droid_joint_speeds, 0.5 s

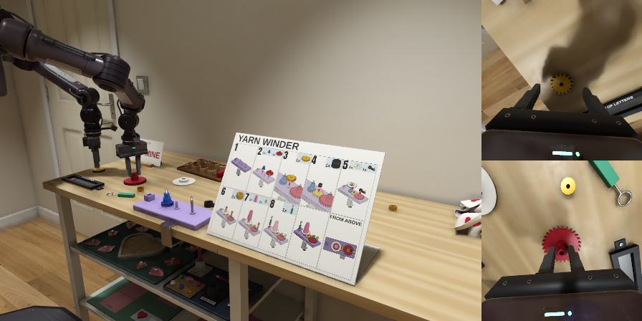R joints 64 34 -93 75 -66 -16 57, 494 -188 41, 0 1 -100, -95 32 0, 25. L joints 81 10 -123 70 -55 2 118, 499 66 44, 0 0 -100, -57 -82 0, 84. Torso joints 853. Base. Camera -365 -1321 482, 78 56 -28, 58 -82 -2

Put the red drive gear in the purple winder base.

[0.04, 0.07, 0.04, 0.11, -0.08, -0.01, 0.05, 0.92, 0.00, 0.00, 0.00, 0.00, 0.00, 0.00, 0.00, 0.24, 0.000, 0.000, 0.000, 0.000]
